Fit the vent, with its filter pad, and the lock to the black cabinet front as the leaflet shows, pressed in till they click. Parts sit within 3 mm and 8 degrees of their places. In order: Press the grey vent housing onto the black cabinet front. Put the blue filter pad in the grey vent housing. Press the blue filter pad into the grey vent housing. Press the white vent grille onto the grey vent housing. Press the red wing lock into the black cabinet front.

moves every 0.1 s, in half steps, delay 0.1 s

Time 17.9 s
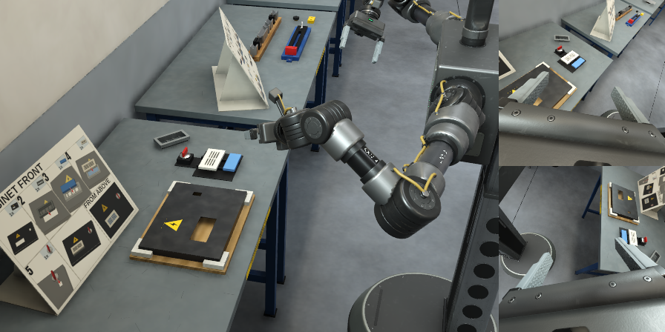C533 R586684691472565429410457496110e641669782 L512683570473551582595502530110e578676484

hold
B500500503
B502500511
B504500522
L498500498 B505500534
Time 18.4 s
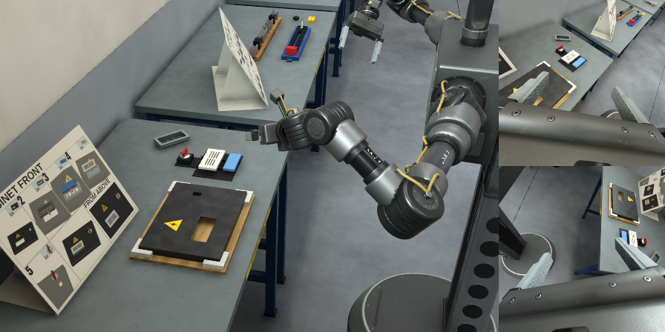C533 R583684690474565429410457493110e636669782 L513683566471551581594502533110e581676481

R496500497 L499502496 B507500544
B509500554
B510501562
R498500498 L500500498 B510501569
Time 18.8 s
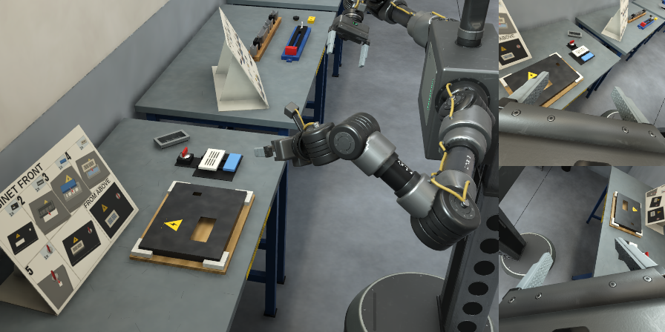C533 R571684678485565426412457480110e610669777 L520683546459551576589502546110e600676472

B512501575
B513501579
B513501582
B513501584
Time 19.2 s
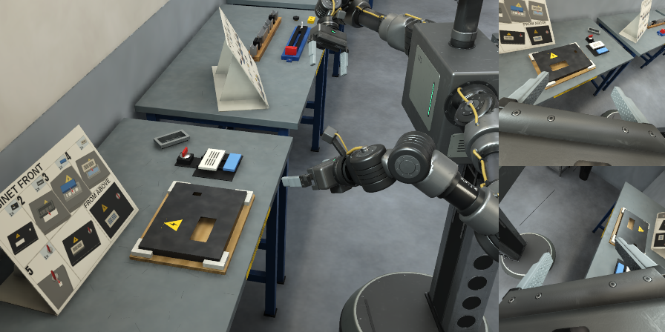C533 R556684657502565424419457461110e571669762 L536683517443551565576502565110e631676463

B513501583
B513501581
B512501577
B512501572
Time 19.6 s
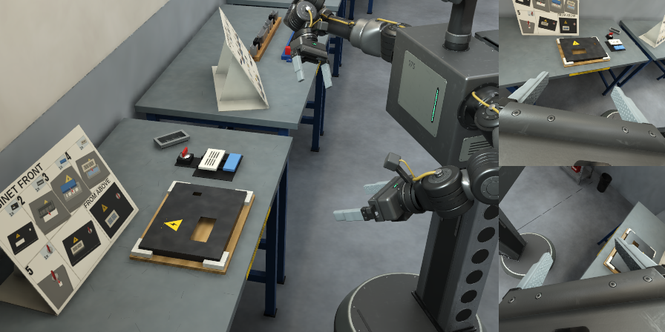C533 R545684632520565427430457443110e536669738 L559683491430551550559502581110e664676461

B511501566
B509501558
B508501549
L500498502 B506500540
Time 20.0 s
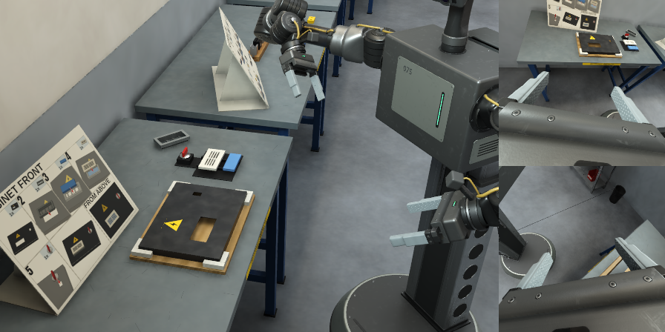C533 R541684613532565431441457432110e513669716 L579683476422551537544502590110e688676465

R500500502 B504500529
R499500504 L497500504 B503500518
hold
R499500504 L497500504
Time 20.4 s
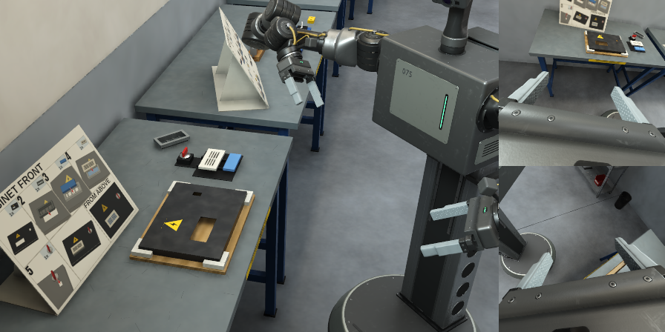C533 R541684606536565433445457428110e507669707 L586683472420551532538502592110e695676467

hold
hold
hold
R498500502500500500472
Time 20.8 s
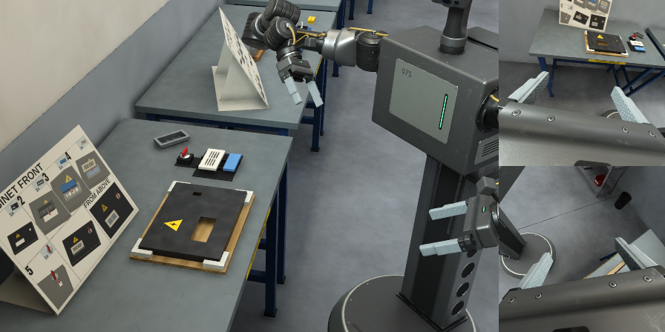C533 R541684607536565433445457429110e507669708 L586683472420551532538502592110e695676467

R484506509502500500500
R465516519504500499500
R438528534508502500500
R414538547511502498500
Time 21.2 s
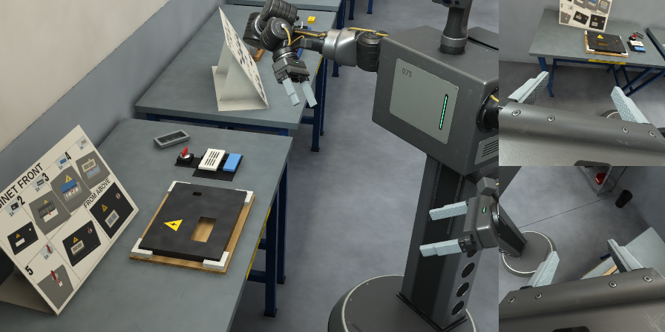C533 R535686610536567435445459428082e509670711 L586683472420551532538502592110e695676467

R398544556513504499500e523496536
R396546558513504499500e520482533
R396546556514506501500e515468526
R396546556515508499500e509466514
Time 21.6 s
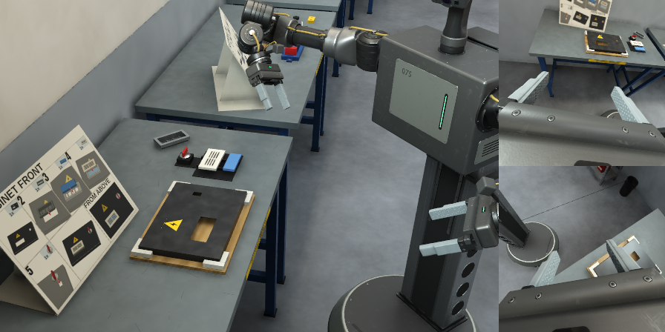C533 R515695621535571439443465426082e513668717 L586683472420551532538502592110e695676467

R394546556515512499500e506466509
R394546557513516499500e505468503
R394548559515520499500e500474500
R395546562515524499500e499470494
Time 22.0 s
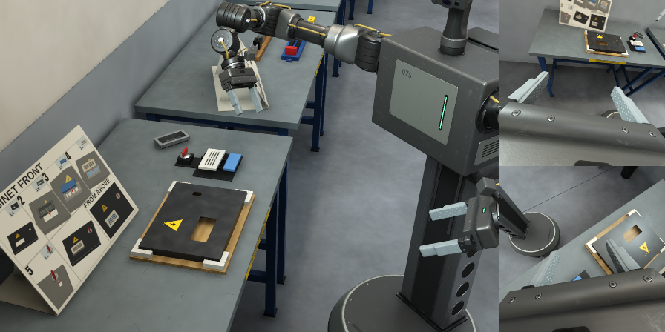C533 R495704631531575442435472429082e514662718 L586683472420551532538502592110e695676467

R397550564515528499500e501470496
R396548566515534499500e501472496
R398550568515542497500e501478496
R399550573513548497500e502484498
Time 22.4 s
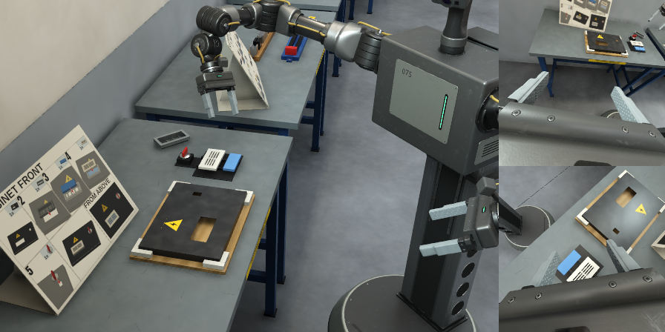C533 R475713644521580444421480442082e514657717 L586683472420551532538502592110e695676467

R404550576513556495500
R410548577511560494500
R419546575511564494500
R428544571509566494500
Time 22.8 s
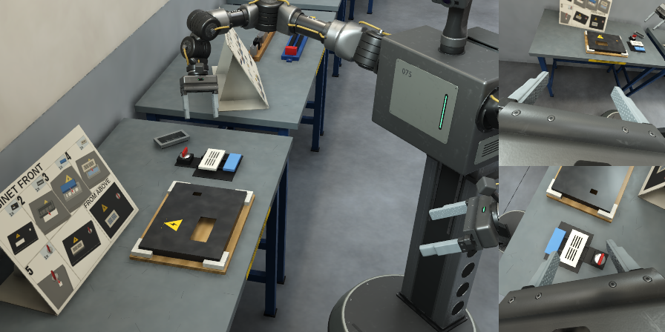C533 R458722658504583445404488474082e514659719 L586683472420551532538502592110e695677467

R437538566508568493500
R442536563506568493500
R447534558506566493500
R450534555504566493500
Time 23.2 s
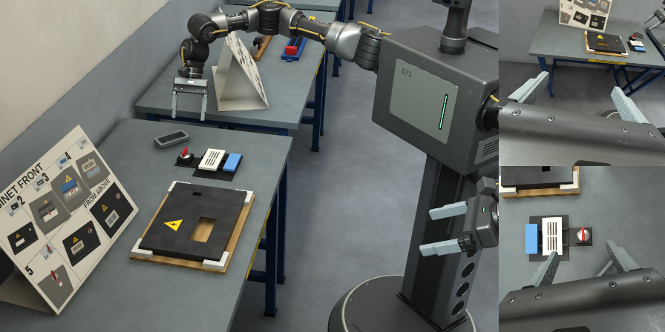C533 R447730670486586451402493517082e516663722 L586683472420551532538502592110e695677467

R455532550501566494500
R457532548501566494500
R462534545501566494500
R465534542501564494500
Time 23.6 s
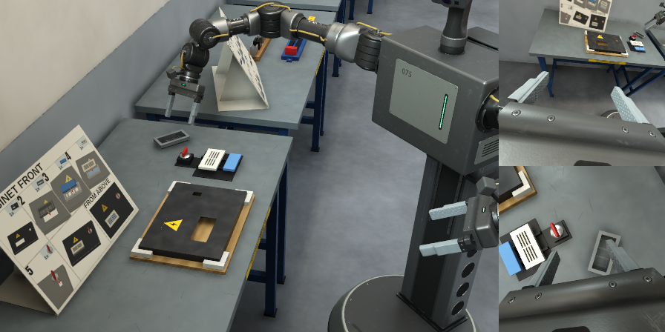C533 R439736680471588462417497556082e518666724 L586683472420551532538502592110e695677467

R470532535499558496500
R478528526498546498500
R486520518498532498500
R492512511500522498500
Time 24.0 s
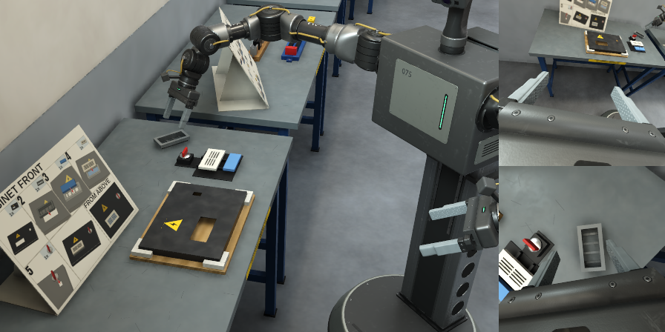C533 R434742685463588472440500580082e518668724 L586683472420551532538502592110e695677467

R495504505
hold
hold
hold
R498514502500500500492
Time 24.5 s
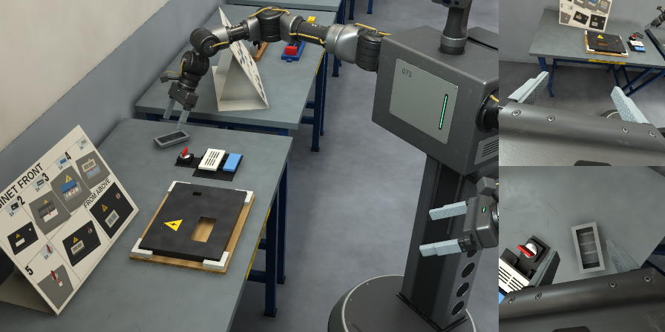C533 R433743686462589474444500583082e517668724 L586683472420551532538502592110e695677467

R493530503
R489552504500502500500
R487562503
R491558502
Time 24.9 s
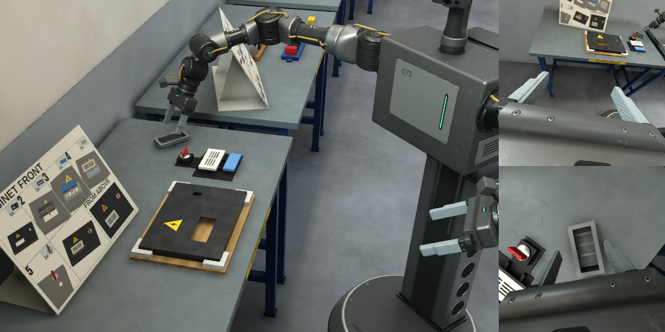C533 R432751686462589474444500583074e515672721 L586683472420551532538502592110e695677467

R495544503
R500528502
R502516500
R502508498
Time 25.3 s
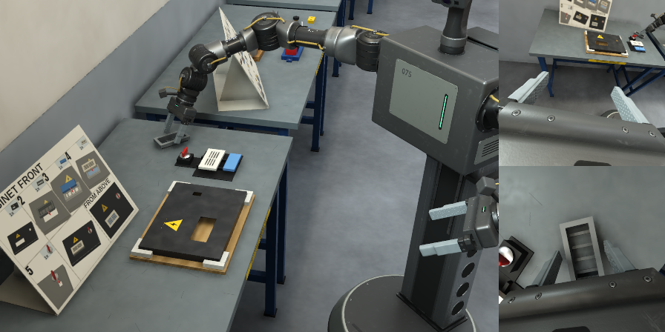C533 R431758687461589474445500583074e515674720 L586683472420551532538502592110e695677467

hold
R500500500
hold
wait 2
R500500500500500500470
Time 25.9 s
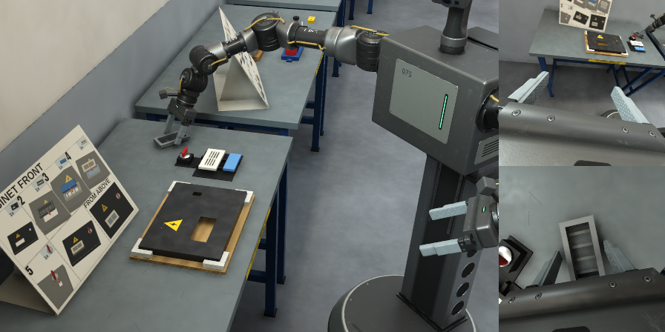C533 R431758687461589474445500583074e515674720 L586683472420551532538502592110e695677467

hold
hold
hold
hold
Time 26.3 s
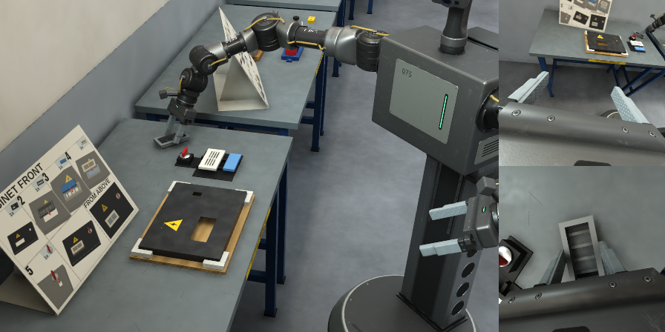C533 R431758687461589474445500583057e515674720 L586683472420551532538502592110e695677467

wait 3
R500486500
R500470500
R500444500
R501424496
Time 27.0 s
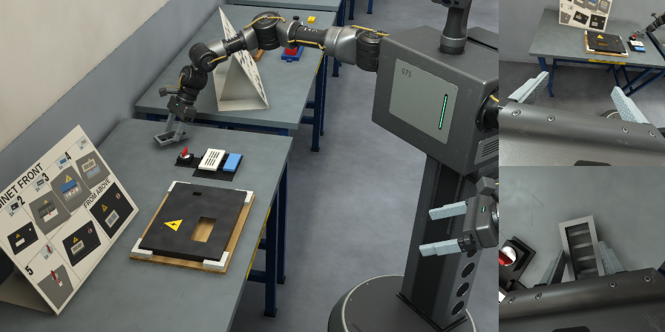C533 R431753687461589474445500583057e515672721 L586683472420551532538502592110e695677467

R506416481500498500500
R513422460500494500500
R520446426500488500500
R527470399500482500500e488482481
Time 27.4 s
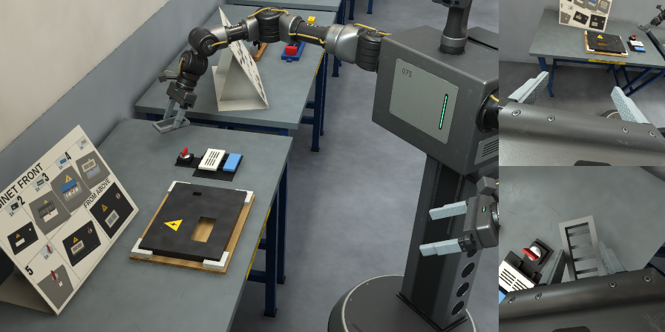C533 R433738680462588473442500581057e516668722 L586683473420551532538502592110e695677467

R533490380500480500500
R534496378500480500500
R536502379500480498500
R536500379498480498500
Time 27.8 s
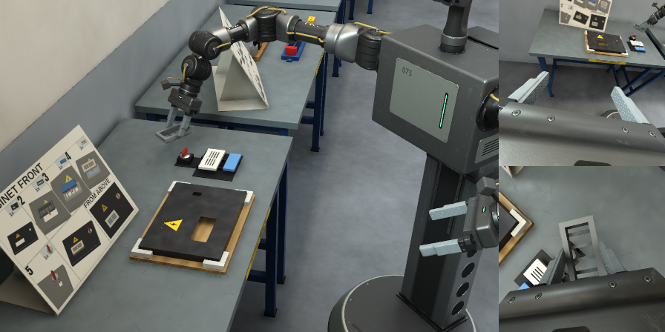C533 R440737657466589469432499573057e512666716 L586683472420551532538502592110e695676467

R536500377498478500500
R536500377500478500500e471492445
R536498377500478500500
R534498378500480500500
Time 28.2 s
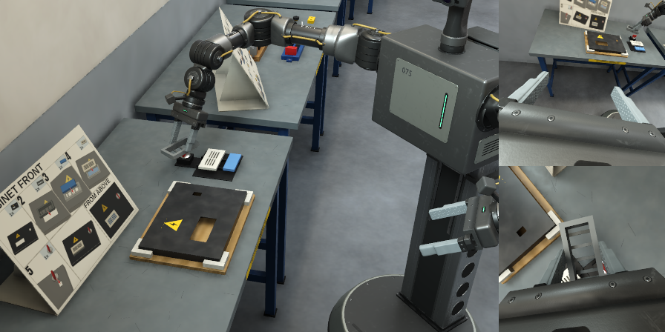C533 R447737633471589464422500562057e506665705 L586683473420551532538502592110e695676467

R536498379500480500500
R536500379500480500500
R536500379498480500500
R534500378498480500500
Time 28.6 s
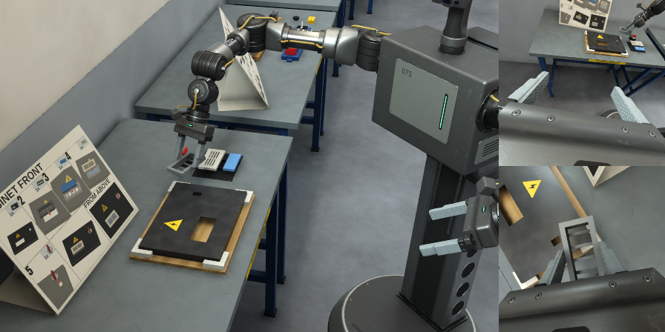C533 R454737610476589460414500552057e501665690 L586683472420551532538502592110e695676467

R536500377500480500500e481496406
R536498377500480500500e485490405
R536498379500480500500
R535500381500480502500
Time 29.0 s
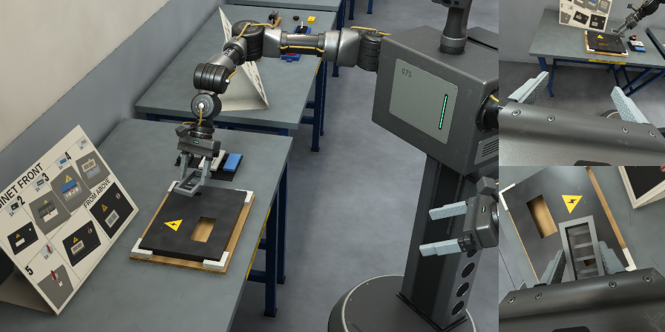C533 R461737587482589457408500540057e498664671 L586683472420551532538502592110e694677467

R535510383500478502500
R534522389500480500500
R528534408500482500500
R521542429498486500500
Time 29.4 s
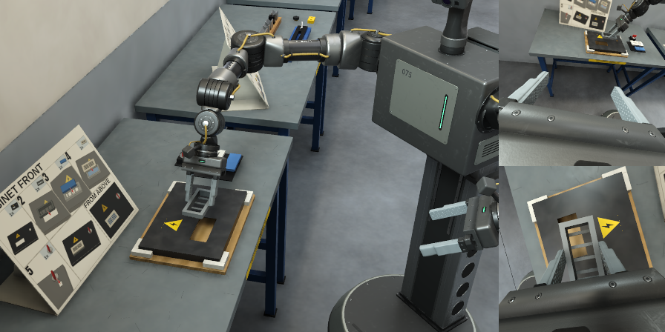C533 R467741565488589456404500527057e498667652 L586683472420551532538502592110e694677467

R513536458498492500500
R508526479498496500500
R504512493500498502500
hold
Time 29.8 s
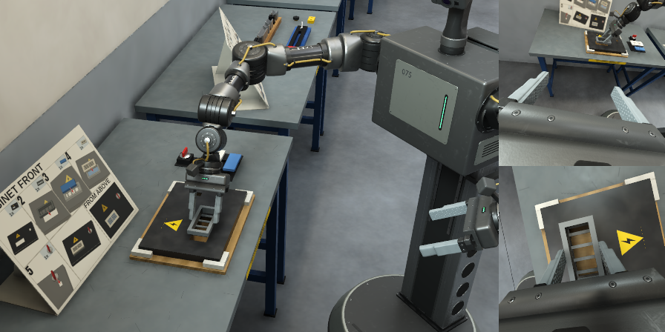C533 R469747559490588455403500523057e499670646 L586683472420551532538502592110e694677467

hold
R500500500
hold
R498502500
R496504499
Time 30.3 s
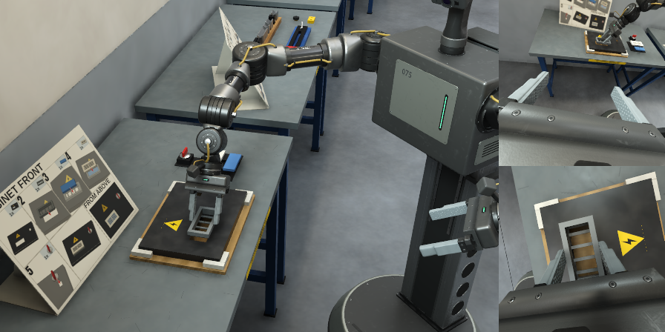C533 R469747559489588455403500523057e499670646 L586683472420551532538502592110e694677467

R496508499
R496510497
R496510497
R498510500
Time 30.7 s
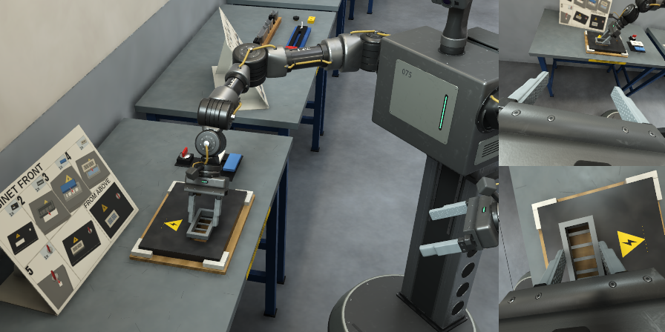C533 R468749559489589455403500522057e500672645 L586683472420551532538502592110e694677467

R498512502
R500512502
R500512500
R500512500
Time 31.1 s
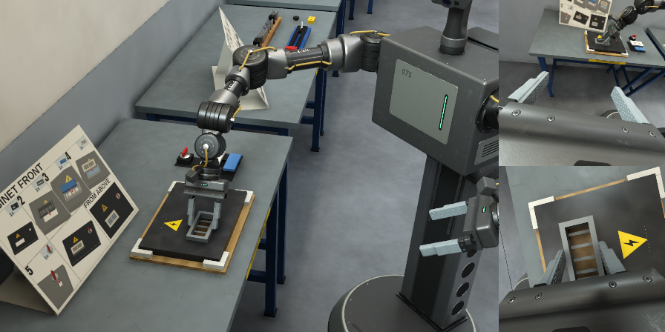C533 R468751559489588455403500523057e500673645 L586683472420551532538502592110e694677467

R500514500
R500518500
R500522500
R500528500
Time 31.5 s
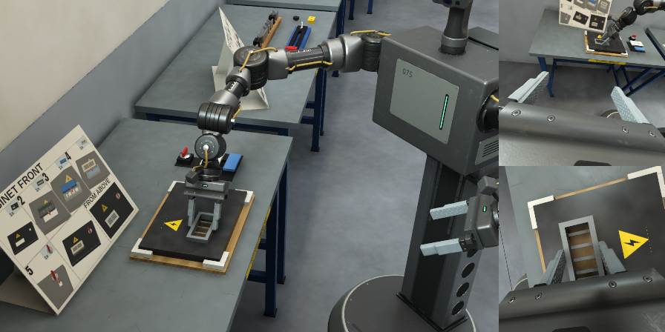C533 R468751559489588454403500523057e500673645 L586683473420551532538502592110e694677467

R500532500
R500536500502500498500
R498504500500500500500
R498504500502500498500
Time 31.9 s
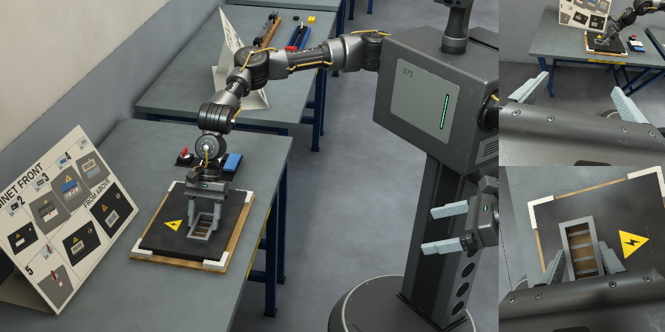C533 R468751559489588454403500523057e500674645 L587683473420551532538503592110e695677467

hold
hold
hold
hold
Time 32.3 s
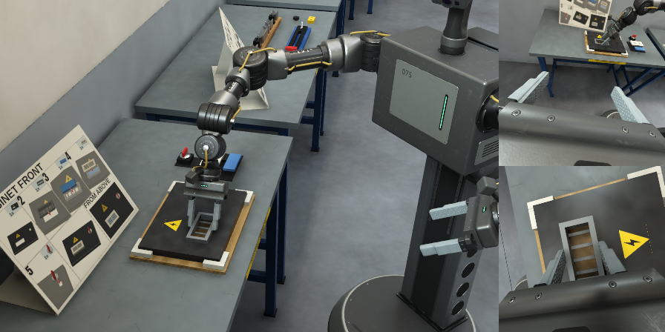C533 R468751559489588454403500523057e500674645 L586683473420551532538502592110e694677467

R502500498
R502498498
hold
hold
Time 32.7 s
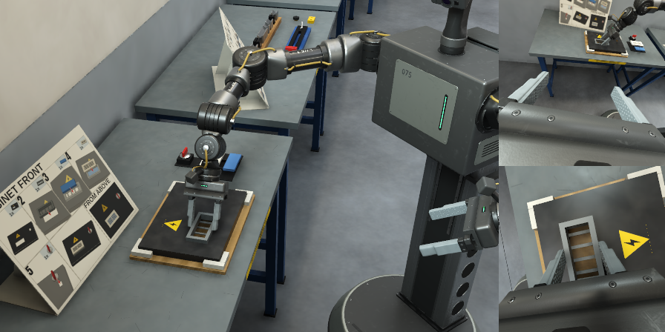C533 R468751559489588454403500523057e500674645 L586683472420551532538502592110e694677467

hold
R502498500502500498515
R502500500
hold
hold
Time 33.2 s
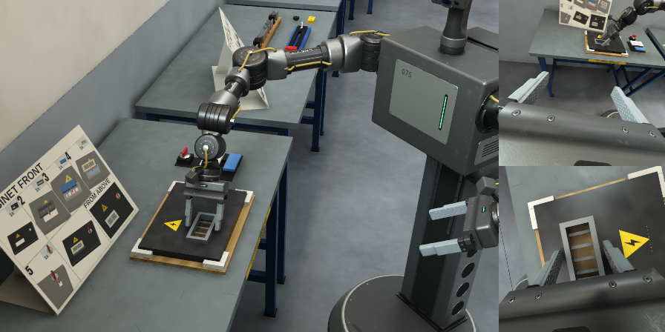C533 R468751558490588454403500523072e500673645 L586683472420551532538502592110e694677467

hold
hold
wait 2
R500486500
R500470502500500500511
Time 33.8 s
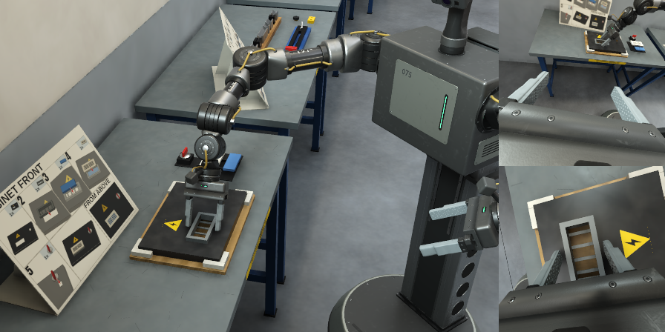C533 R468751559490589455403500523072e500673644 L586683472420551532538502592110e694677467

R502446511500506500500
R505434524500512500535
R507444546500524500500
R510466568502534500500
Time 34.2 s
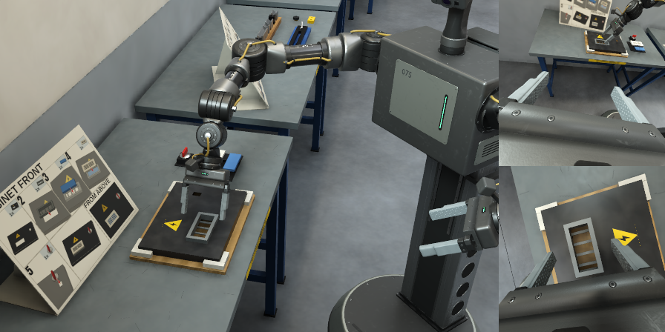C533 R469740563486589456405500530107e499667651 L586683472420551532539502592110e694677467

R512488580502540498500
R511496582502542498500
R511500584500542498500
R513500582500542500500
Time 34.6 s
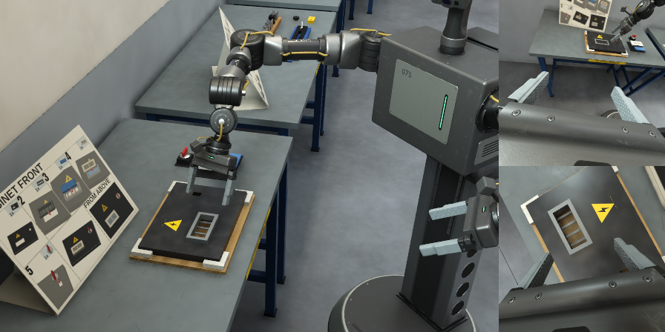C533 R471739578475589462417500555107e497666664 L586683472420551532539502592110e694677467

R513500582502540500500
R513502582502540498500
R513500582502542498500
R513500582500542498500
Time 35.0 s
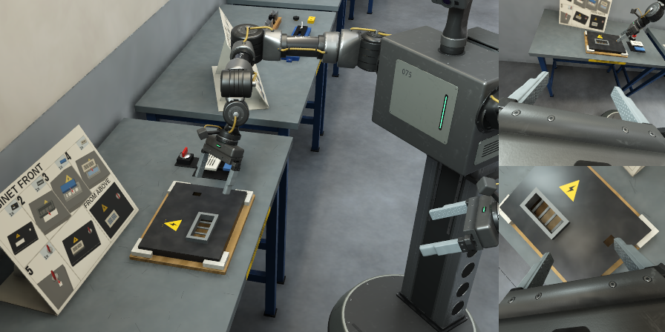C533 R473739594466589471435500576107e498666674 L586683472420551532539502592110e694677467

R515500583500542498500e505482536
R515502583502540498500e506462528
R515502583502540498500e508452522
R515500583502542498500e509450524
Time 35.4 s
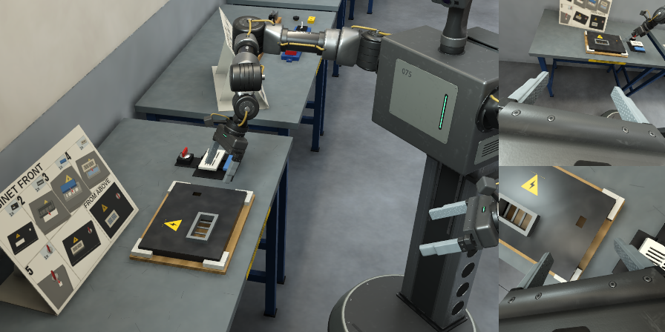C533 R476739610460590481458500591107e499660681 L586683472420551532539502592110e695677467

R515500583500542498500e510452519
R515500583500542498500e511454517
R515502583500542498500e510466520
R517502585502542498500e510472520
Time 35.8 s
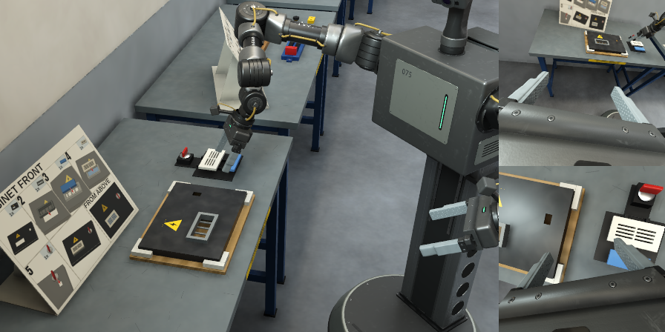C533 R479739626457590493485501599107e501652686 L586683472420551532539502592110e695677467

R517508585502542498500e510476522
R518514581500540498500e509488524
R515522573500536498500
R512526562500530498500
